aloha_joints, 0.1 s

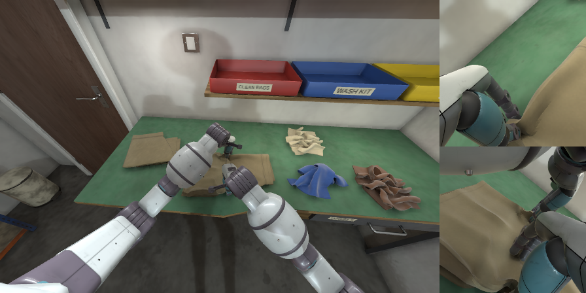R joints 34 20 -42 124 2 -88 37, 556 7 827, 3 1 -100, 98 18 3, 70, tips 21 13 153, 30 103 155, 6 103 154. L joints 51 16 -37 97 17 -82 25, 743 17 831, -5 2 -100, -97 23 6, 0, tips 20 -49 152, 31 -66 155, 4 -64 155. Torso joints 499. Base. Head 6 46. Camera 183 8 1469, 70 7 -72, 10 -100 0
[0.895, 0.274, -0.640, 1.697, 0.299, -1.427, 0.440, 0.00, 0.020, -0.049, 0.152, 0.031, -0.066, 0.155, 0.004, -0.064, 0.155, 0.586, 0.345, -0.725, 2.157, 0.027, -1.528, 0.648, 0.59, 0.021, 0.013, 0.153, 0.030, 0.103, 0.155, 0.006, 0.103, 0.154, 0.499, 0.000, 0.000, 0.000, 0.098, 0.797]

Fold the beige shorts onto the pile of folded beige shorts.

[0.895, 0.274, -0.640, 1.697, 0.299, -1.427, 0.440, 0.00, 0.025, -0.080, 0.138, 0.028, -0.043, 0.144, 0.006, -0.051, 0.148, 0.582, 0.346, -0.726, 2.152, 0.024, -1.519, 0.649, 0.59, 0.021, 0.012, 0.154, 0.030, 0.103, 0.155, 0.006, 0.104, 0.154, 0.499, 0.000, 0.000, 0.000, 0.098, 0.797]
